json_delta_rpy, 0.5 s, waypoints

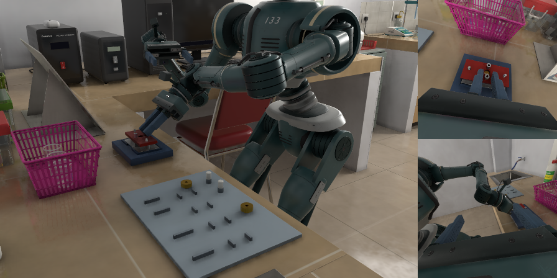R 338 -153 215, 12 97 -20, 99 -12 3, 110. L 507 6 65, 79 -1 -61, -1 -100 0, 19. Base. Camera 890 946 421, -49 -79 -36, -85 53 -1

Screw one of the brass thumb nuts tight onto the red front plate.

{"right": {"position": {"x": 0.0, "y": 0.7, "z": 0.0}}, "left": {"position": {"x": 0.8, "y": 12.9, "z": 25.2}, "rotation": {"roll": -1.1, "pitch": 2.3, "yaw": 2.0}}, "base": {"forward": 0.1, "left": 0.0, "turn_left": 0.0}}
